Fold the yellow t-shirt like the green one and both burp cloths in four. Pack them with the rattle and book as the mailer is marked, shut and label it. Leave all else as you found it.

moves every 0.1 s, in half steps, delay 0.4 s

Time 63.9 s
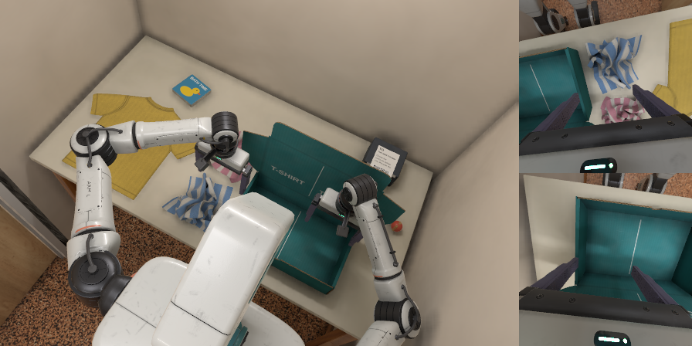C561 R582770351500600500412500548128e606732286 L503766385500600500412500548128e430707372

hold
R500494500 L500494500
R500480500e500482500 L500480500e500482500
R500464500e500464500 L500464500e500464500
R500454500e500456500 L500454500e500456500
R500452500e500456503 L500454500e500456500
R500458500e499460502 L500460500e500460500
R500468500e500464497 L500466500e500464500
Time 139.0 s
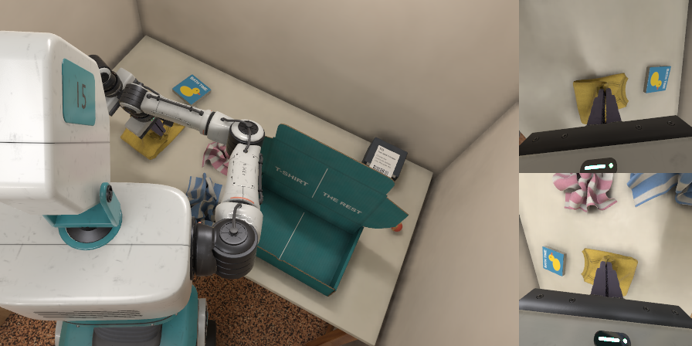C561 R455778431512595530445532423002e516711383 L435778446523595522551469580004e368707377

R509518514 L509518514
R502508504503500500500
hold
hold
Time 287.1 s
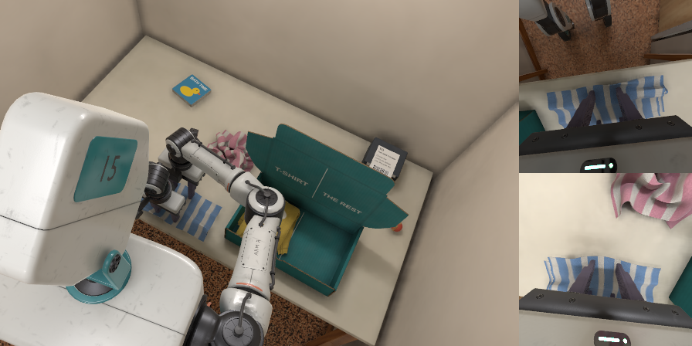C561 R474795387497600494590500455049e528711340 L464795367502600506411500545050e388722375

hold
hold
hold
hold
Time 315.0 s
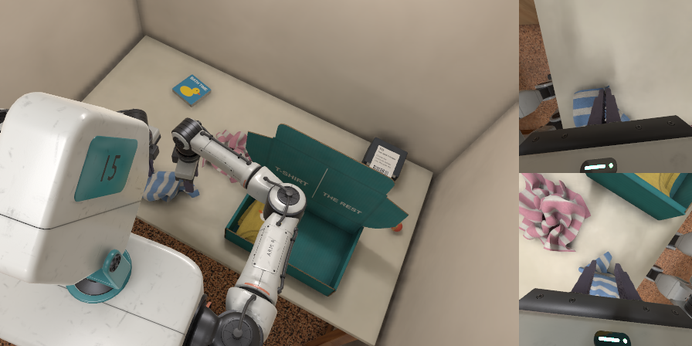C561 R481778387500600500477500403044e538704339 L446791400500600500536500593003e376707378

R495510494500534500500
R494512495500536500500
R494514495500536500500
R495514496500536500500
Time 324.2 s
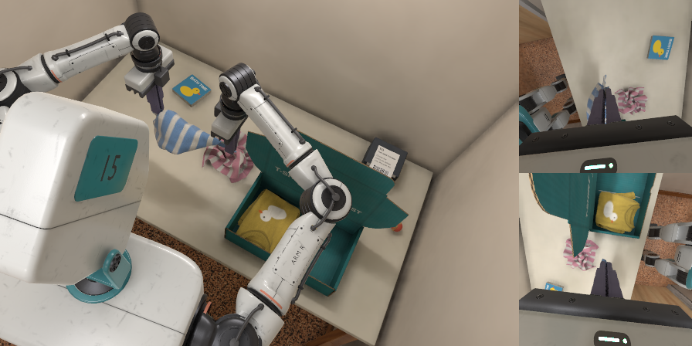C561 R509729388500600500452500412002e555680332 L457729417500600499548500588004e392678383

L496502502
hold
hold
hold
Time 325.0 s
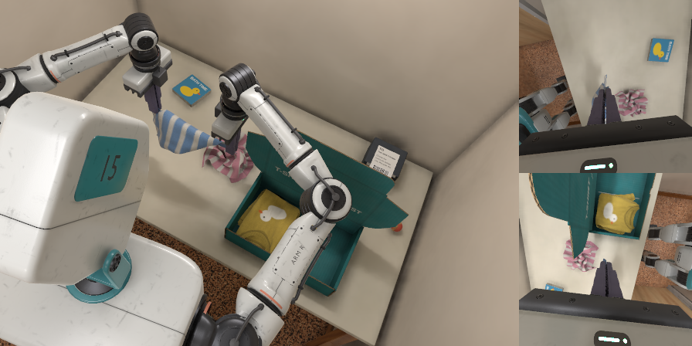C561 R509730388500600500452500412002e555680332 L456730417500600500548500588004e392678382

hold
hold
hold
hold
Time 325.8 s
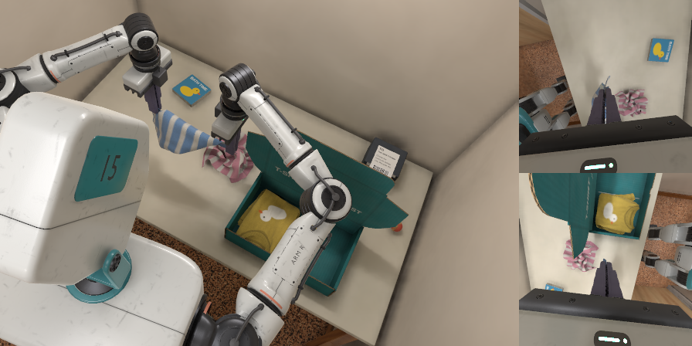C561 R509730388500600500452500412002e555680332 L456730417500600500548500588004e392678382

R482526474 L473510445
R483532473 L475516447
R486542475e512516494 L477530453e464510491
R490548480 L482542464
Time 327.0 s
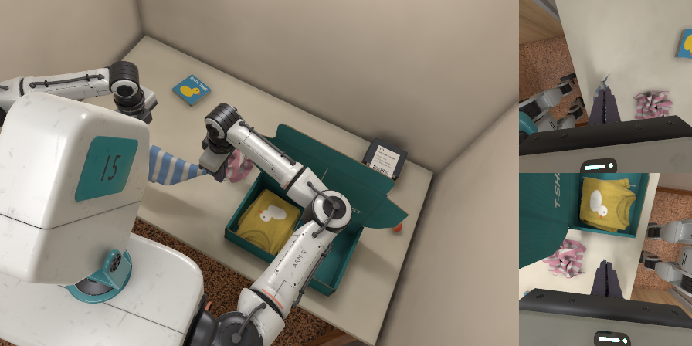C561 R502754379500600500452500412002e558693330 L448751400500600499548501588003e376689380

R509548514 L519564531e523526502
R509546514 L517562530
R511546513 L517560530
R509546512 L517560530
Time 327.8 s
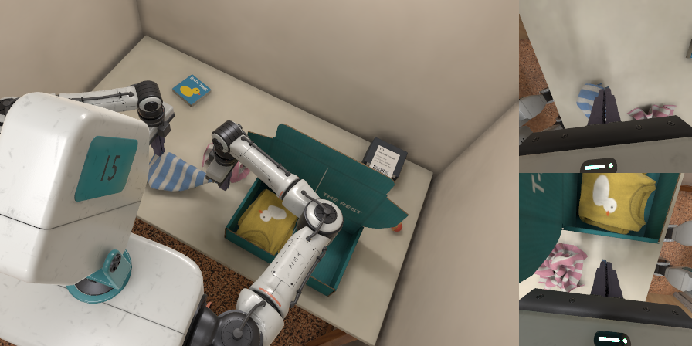C561 R506776384500600500452500412002e557703329 L455780413500600499548501587003e388702382

R505526506 L509532514
R503518502 L504520511
R502508501 L502510504
hold
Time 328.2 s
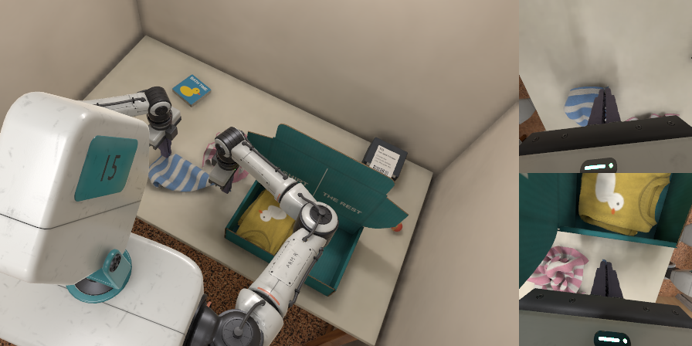C561 R508785386500600500452500412002e555707329 L459791418500600499548501588003e396707381

hold
hold
L500506500499500502510
L502506501498500503520
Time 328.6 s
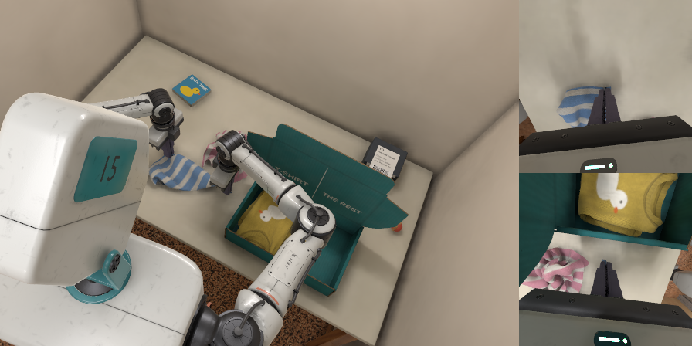C561 R508788386500600500452500412002e555708329 L459793419500600500548500587003e397708381

L505508504496500502500
L505508506496498502531
L506504509496498502500
L506500512498500503510
R500500500 L508500513498502503500
L508500513496500502500
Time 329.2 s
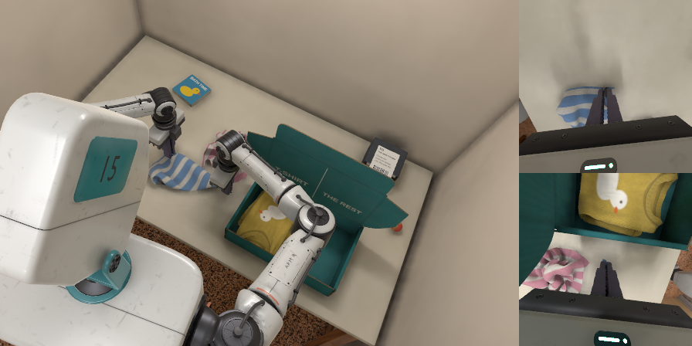C561 R508788387500600500452500412002e555708329 L460794420499600497548503588029e401709380

L508500513496500502500
L508500516
L510500517499500502500
L510498517500500500500
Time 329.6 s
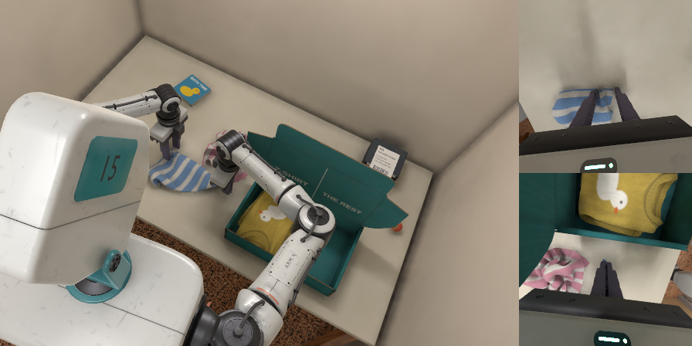C561 R508787387500600500452500412002e555708329 L461794422497600495548506587044e406709380

L507486510504500498500
L502472504508500496500
L497458500511500496500
L497452498509500494500e442470515
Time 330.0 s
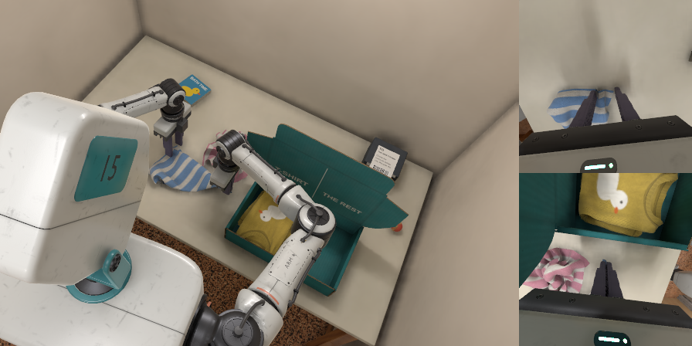C561 R508787387500600500452500412002e555708329 L463794426496600492548509587044e415709379

L498470496505500496500
hold
hold
hold
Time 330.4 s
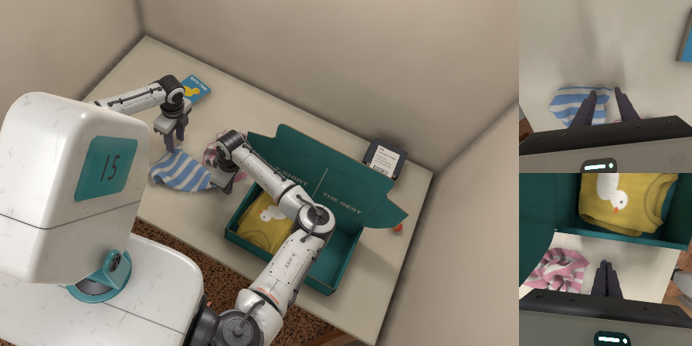C561 R508788387500600500452500412002e555708329 L464787427499600498548502587044e406705381

R497498500 L503518482497500500500
R495496504 L504536471493500502500
R494494505 L504542478492500504500
R492494504 L502536491492500504500
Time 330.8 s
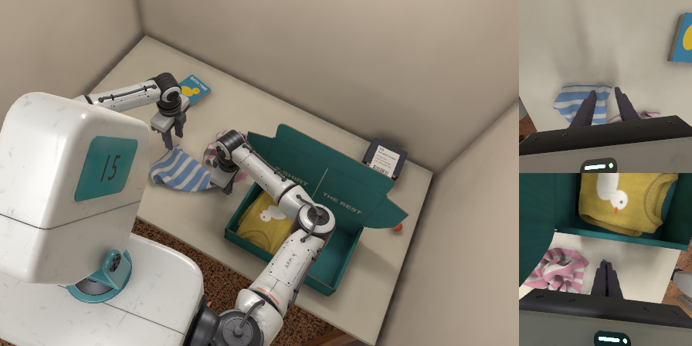C561 R508788387500600500452500412002e555708329 L463785426500600500548500588044e405704382

R492494504 L500526497
R492492504 L502512501
R492492504 L506504509
R492494504 L510502517
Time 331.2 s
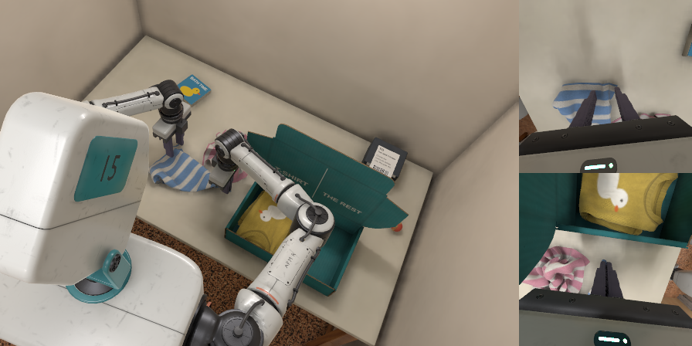C561 R507787387500600500452500412002e554708330 L464791422498600496548505587044e407707380

R492496504 L512502524
R493496502 L515502526
R496496502 L515502526503500500500
R496496502 L512504524
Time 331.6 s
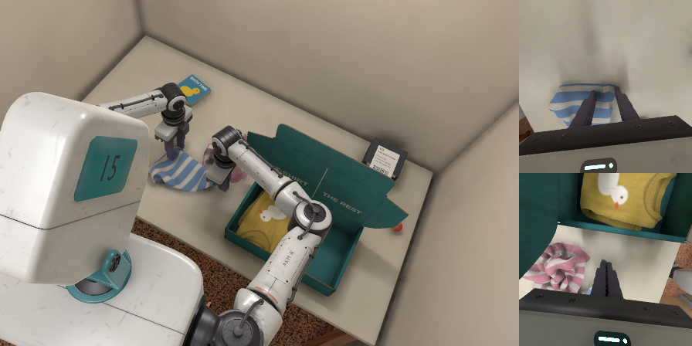C561 R505785388500600500452500412002e553707331 L465794423497600494548507587044e412709379

L507504515504500498500
R499500502 L504504508504500498500
hold
L500502500
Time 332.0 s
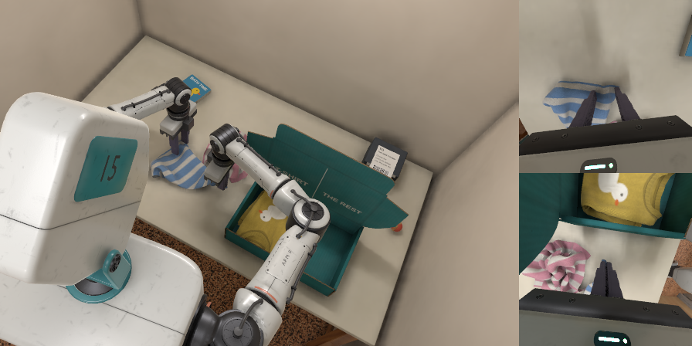C561 R504784389500600500452500412002e552707332 L468795429497600494548506587044e426709375

hold
hold
L500498500503506500500
L497494500503512500500
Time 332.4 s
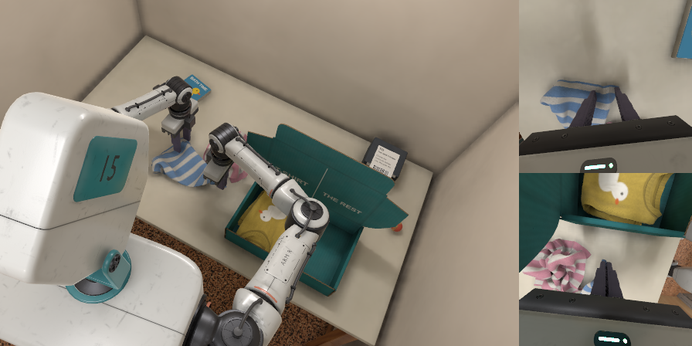C561 R504784389500600500452500412002e551707332 L469795430498600496548504588044e425709376

L492492504501522498500
L489494504502532497500
L489500504502534497500
L490504503501530498500
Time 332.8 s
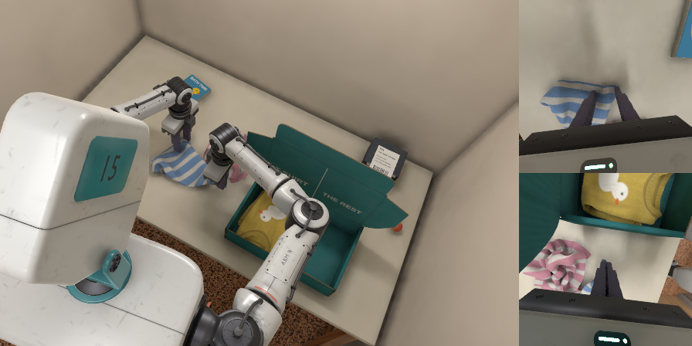C561 R504784389500600500452500412002e551707332 L469795430498600497550503587044e423709376

L496508502501518498500
L500510500500506500492
L498508499500500500500
L497504498500498500490
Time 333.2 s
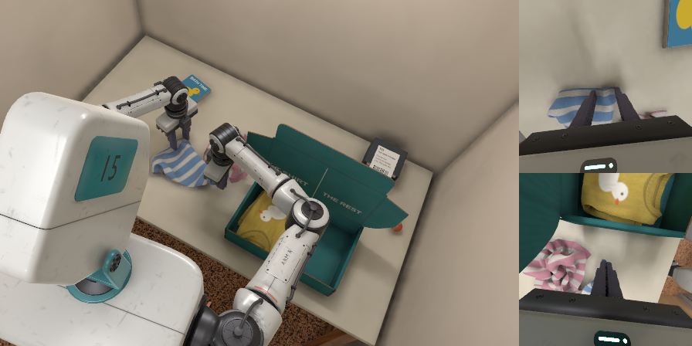C561 R504784389500600500452500412002e551707332 L466794431500600499569501572044e416709378

L495504496500500500490
L495504494500500500490
L493504492500500500490
L493504492500500500490
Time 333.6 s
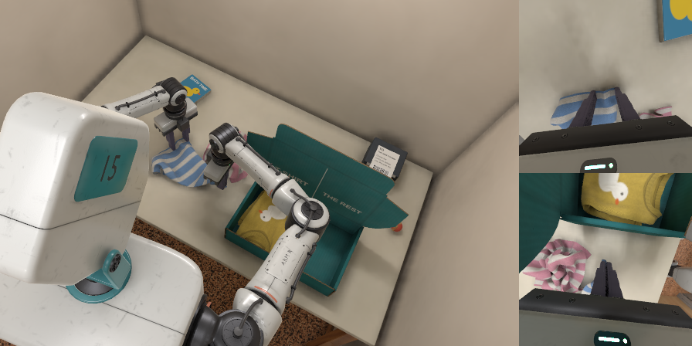C561 R504784389500600500452500412002e551707332 L466795431500600500573500568034e416709378

L493504492499498502490
L493504492499498502493e490494503
L493504492500500500493
L492504494500500500495
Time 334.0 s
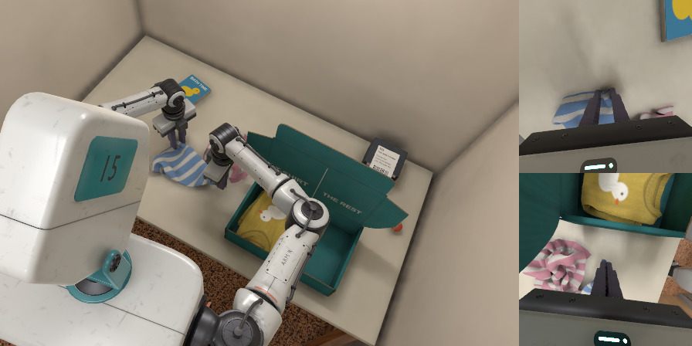C561 R504784389500600500452500412002e551707332 L465795430500600500573499568023e413709379

L494504495
hold
hold
hold
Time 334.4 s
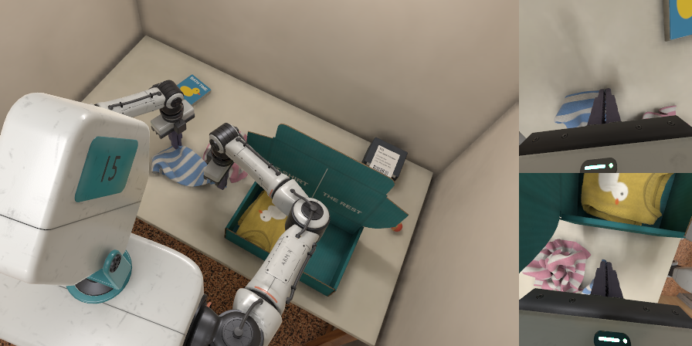C561 R504784389500600500452500412002e551707332 L464795429500600501573499568003e409709380

L498502499
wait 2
R501494498 L497490498500496500500
R501484498 L495474494500494500500
R503472500 L494454491500490500500
R504462498 L494442488499486502500
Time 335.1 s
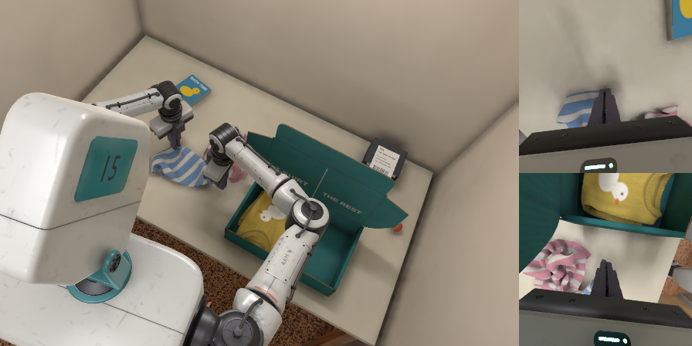C561 R504784389500600500452500412002e551707332 L463795428500600500573500569003e409709380

R507456498e511474498 L492436487499484502500
R507454498e511472498 L492432484498484499500
R507448498e511470498 L490428480498486499500
R505444496 L487424478500486500500
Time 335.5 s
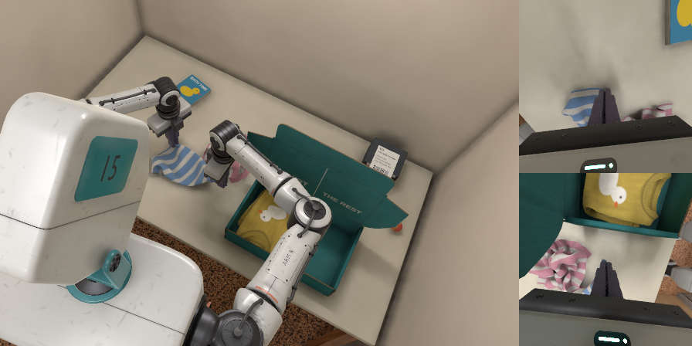C561 R504779389500600500452500412002e552705332 L462788427500600501568500573003e405706381

R507438498 L487418478500484500500e468458503
R507434500 L487418478497484500500e476456502
R509432502 L487420481497486500500
R507432500 L489422487499488502500
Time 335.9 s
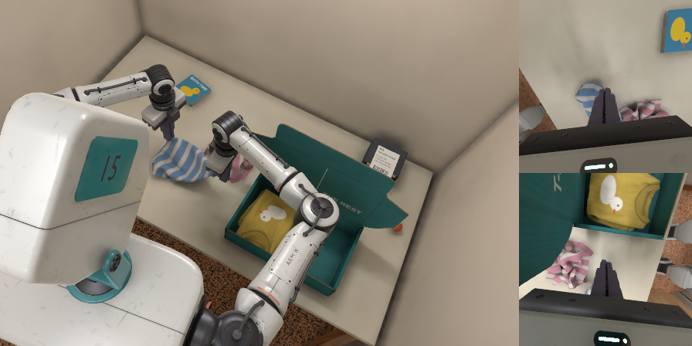C561 R506767388500600500452500412002e555698331 L460770422500600501558499581003e396697383

R506432499 L493424492
R507432500 L496428492
R506432502 L496432495
R504432501 L497434498
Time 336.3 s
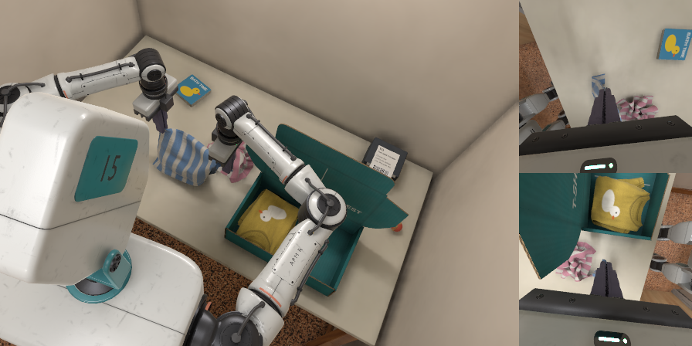C561 R507753388500600500452500412002e556692331 L457754419500600500550500587003e391690383

R503444500 L498446499
R503460502 L500464500
R502482501 L500484500
L500496500
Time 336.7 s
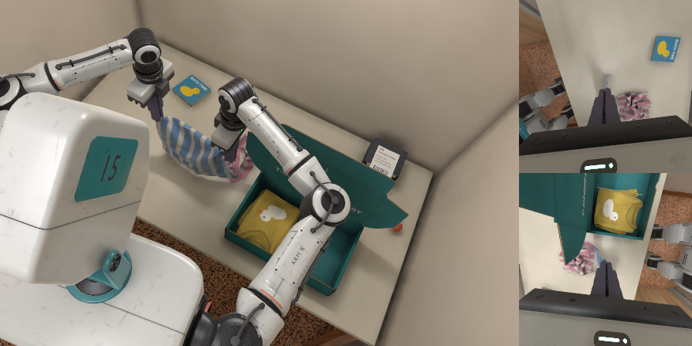C561 R509736388500600500452500412002e556683332 L456736417500600500548500587003e391682383

R500500500 Le498492499
hold
L500500500500498500500
hold
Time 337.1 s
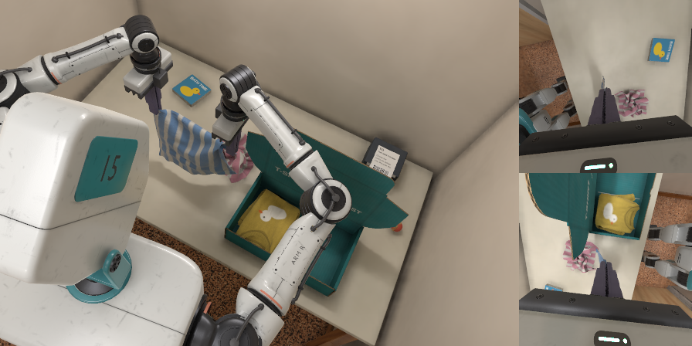C561 R509731388500600500452500412002e555681332 L456731417500600500549500587003e392679383

hold
hold
hold
hold
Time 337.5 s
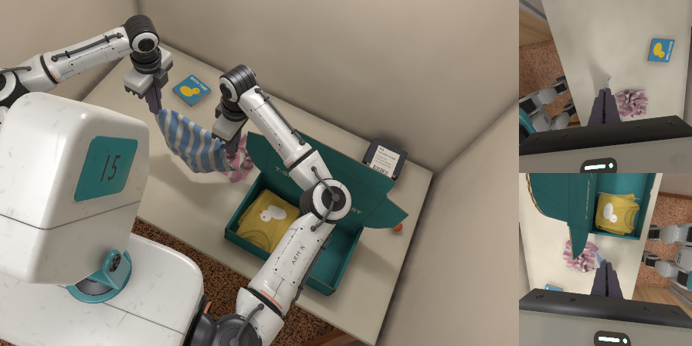C561 R509731388500600500452500412002e555681332 L456731417500600500548500588003e392678382

hold
hold
hold
hold
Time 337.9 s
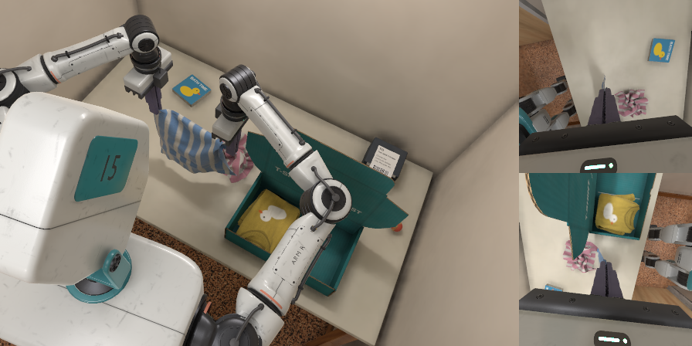C561 R509731388500600500452500412002e555681332 L456731417500600500548500588003e392678383

hold
hold
hold
hold
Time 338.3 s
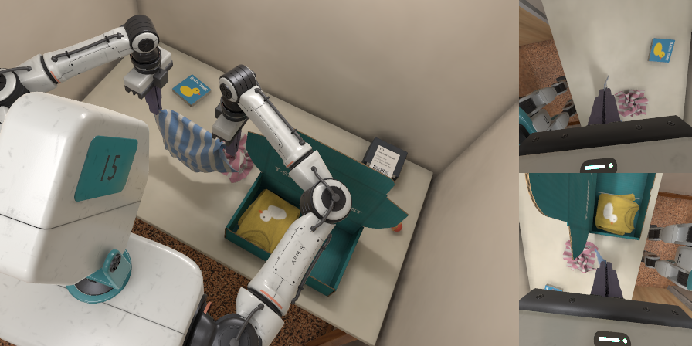C561 R509731388500600500452500412002e555681332 L456731417500600500548500588003e392678383

hold
hold
hold
hold
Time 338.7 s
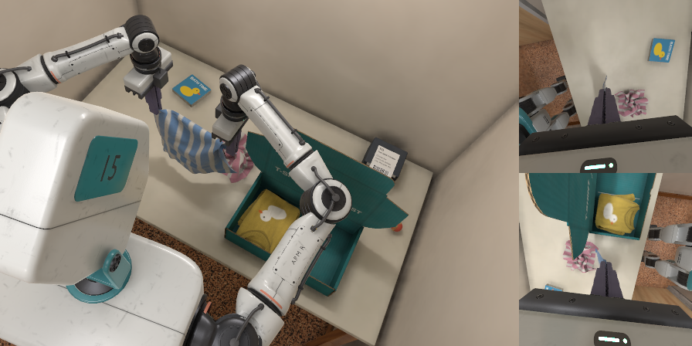C561 R509731388500600500452500412002e555681332 L456731417500600500548500588003e392678383

hold
hold
hold
hold
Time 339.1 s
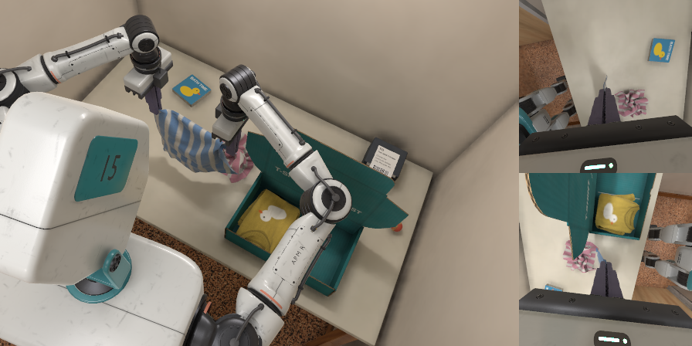C561 R509731388500600500452500412002e555681332 L456731417500600500548500588003e392678383

hold
hold
hold
hold
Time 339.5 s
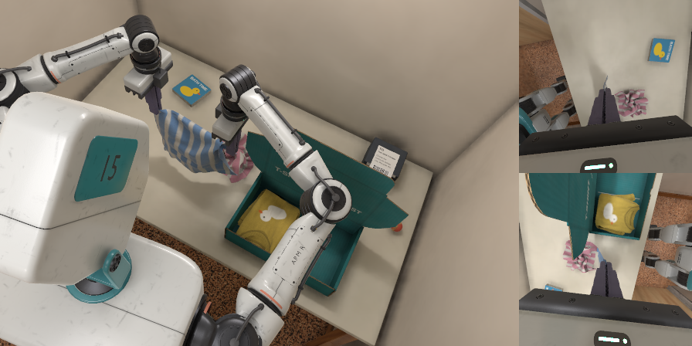C561 R509731388500600500452500412002e555681332 L456731417500600500548500588003e392678383

R500500500500500497500e497488500
R501500498498500493500e489478504 L499500502
R501502498493500490500e477476511
R501502498491500486500 L497500500
R502500497492500484500e469480515 L497500500
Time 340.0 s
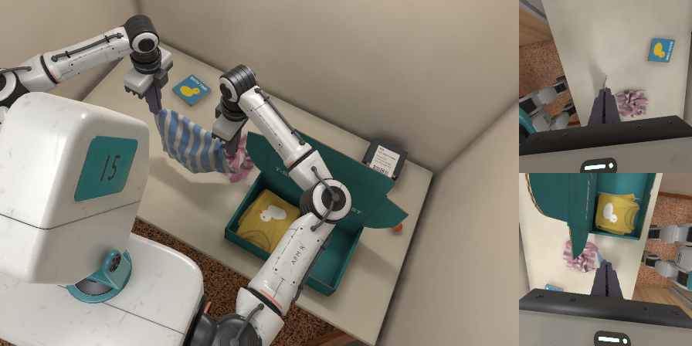C561 R509731388500600500452500412002e555680332 L456731417500600500548500588003e392678383

R502500497492500484500 L497502500
R502502497492500484500e465478514 L498502499
R504502498492498484500 L497502500
R503500500494498488500e470482510 L497500500
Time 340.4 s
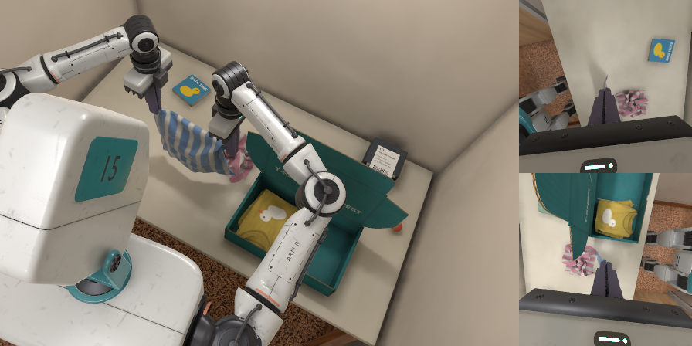C561 R509731388508600495452500412002e551676334 L456731417500600500548500588003e391679382

R501498498496500492500
L498500499
R501500498500500497500
hold
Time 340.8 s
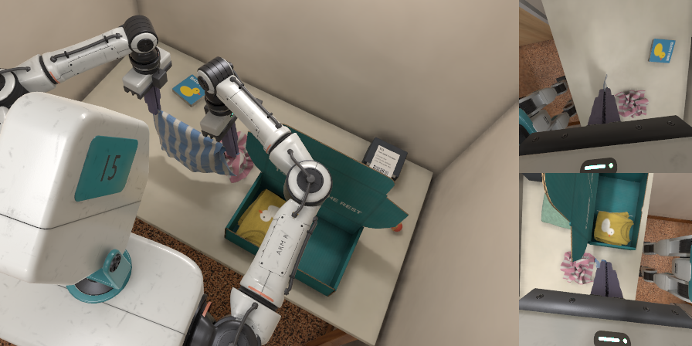C561 R510731387521597488452500412002e542671337 L455731417500600500548500588003e391679382

hold
hold
hold
hold
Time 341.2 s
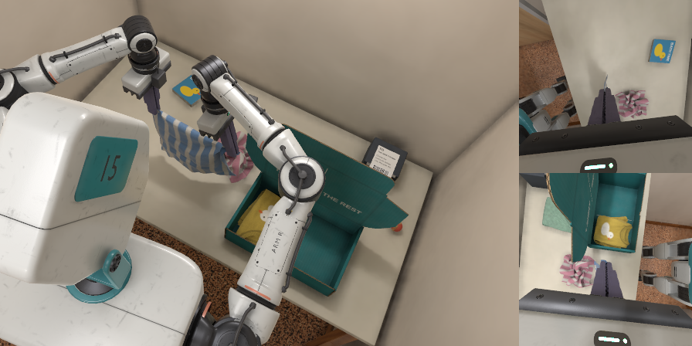C561 R510731387524596487452500412002e541670337 L455731417500600500548500588003e390679382

hold
hold
hold
R498500499 L498500499
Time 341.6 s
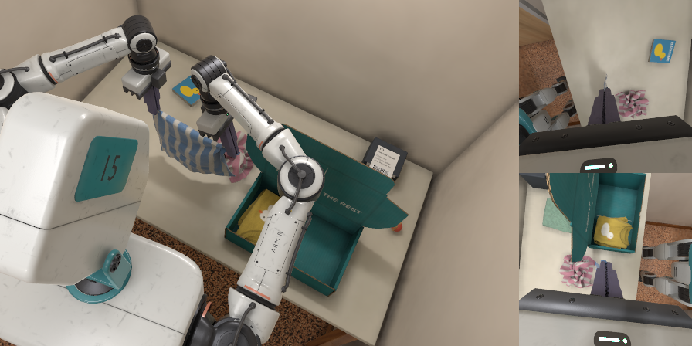C561 R510731387524596487452500412002e541670337 L455731417500600500548500588003e390679382

R492500487500500503500e506486495 L492498487
R483502470e512472487 L484498471
R473502453502500504500 L474498451
R465502442504500505500 L468498439
R465504440502500507500 L466498438
R465506442501500506500 L469498440
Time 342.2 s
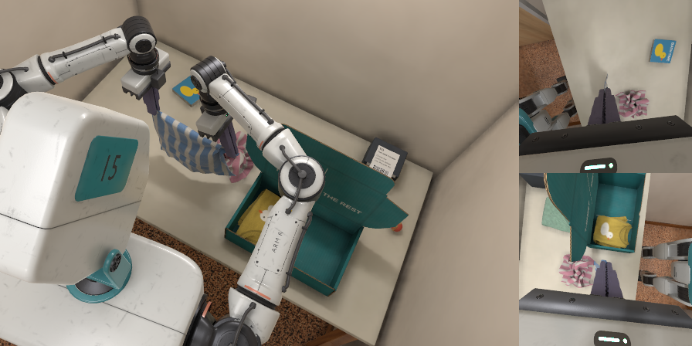C561 R509731386524596487452500412002e541669337 L454731416500600500548500588003e389679382

R465508442499500504500e514496491 L469502440
R465510442501500506500e512494491 L468504442
R468512442 L468508442e459500485
R469516445500500503500 L472514444e462498484
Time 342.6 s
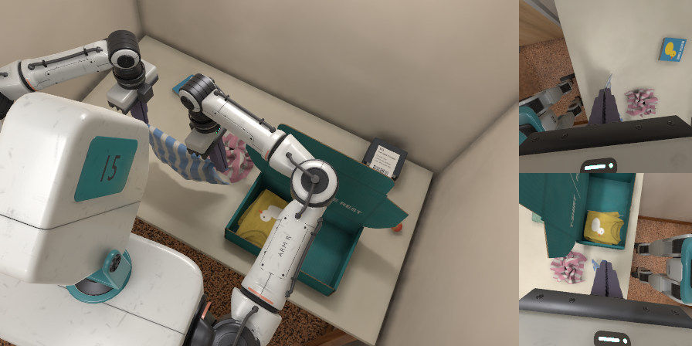C561 R502732374521597490452501412002e547666333 L448731404500600501548500588003e379680380

R475522457499500504500 L478518456e469504487
R483528473501500506500 L485524469e479510492
R494542488502500504500 L493538485e488518496
R498554499502500504500 L498550499
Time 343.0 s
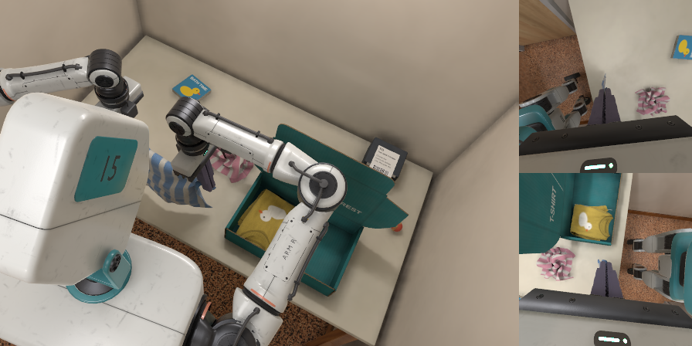C561 R494734360517598492452501412002e549666332 L440732389500600501548500588003e367681376

R501562506502500507500 L502560507
R504568511502500507500e516548502 L507566510
R510570520504500505500e517552500 L513570519
R516572532504500505500 L517570530
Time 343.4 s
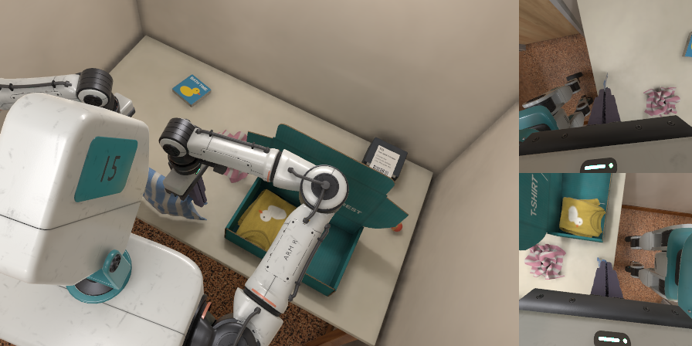C561 R491741354515599493452501412002e551668332 L437738384500600500548500588003e364683375

R519570539502500507500 L520570537
R520570540505500506500 L522570538
R522566538505500506500 L522564538
R520564537504500505500 L521558535
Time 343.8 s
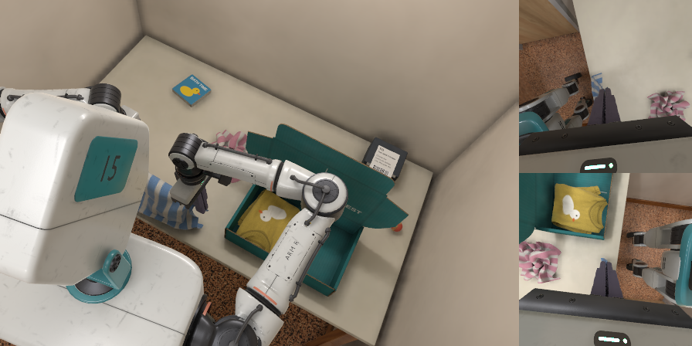C561 R493758358510599494452500412002e555681332 L439754387499600500548501588003e366691376

R518562536505500506500 L521552533
R518560536505500506500e502526497 L519550531
R520554534504500505500e498526499 L518546533
R516550532504500505500e500528497 L517544530
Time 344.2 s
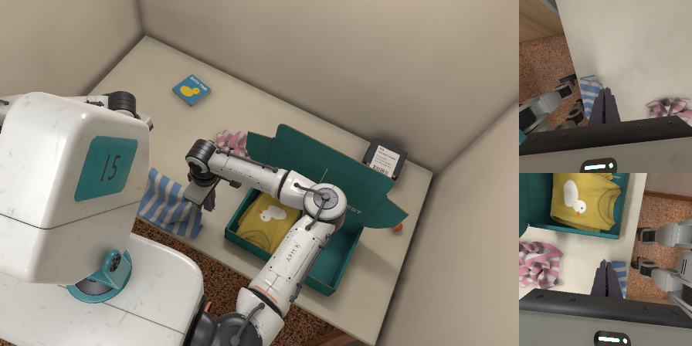C561 R496771365506600496452499412002e557688331 L443768394499600499548501588003e371696378

R515544531 L517538530
R514538528 L515534526
R511528523 L512526521
R509518514 L508516513
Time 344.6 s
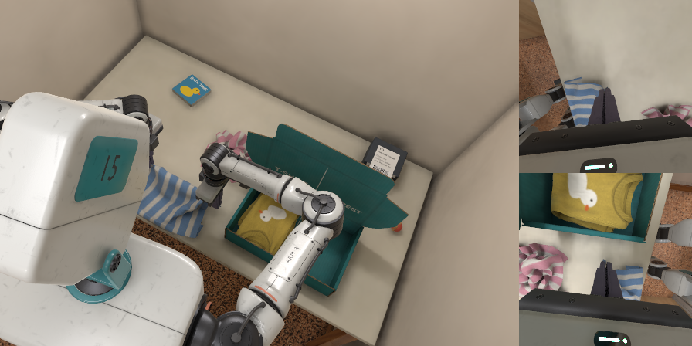C561 R501786374501600499452499412002e557697330 L448780403499600499548501588003e379702380

L504508505
R502502501 L502502501
hold
R500500500
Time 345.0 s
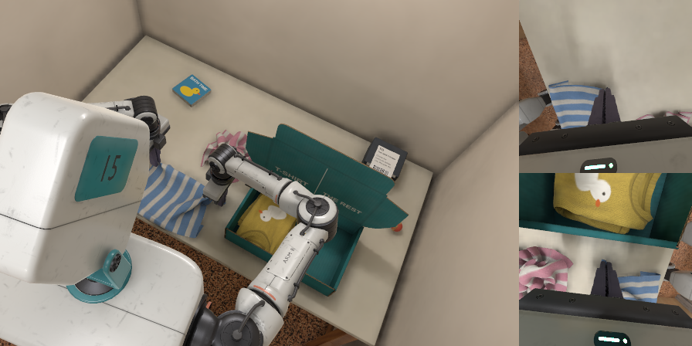C561 R504793379500600499452499412002e555701331 L451787408499600499548501588003e383705380

hold
R497500500500500500510
R498502503499500502500 L502500501
R499502504496500502521 L502500504
R502502507496498502500 L505500506
R503500510496498502530 L507500508
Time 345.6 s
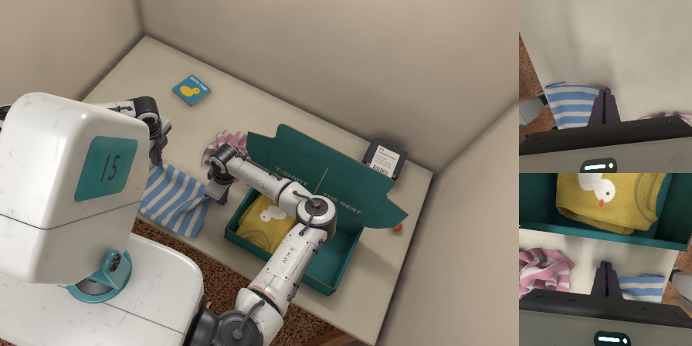C561 R504794380500600500452500412002e555701331 L452788408500600500548500588003e384706380

R504500511496500502500 L508500509
R506500512496500502510 L509500512
R509500512496500502500 L510500510
R508500513 L510500510
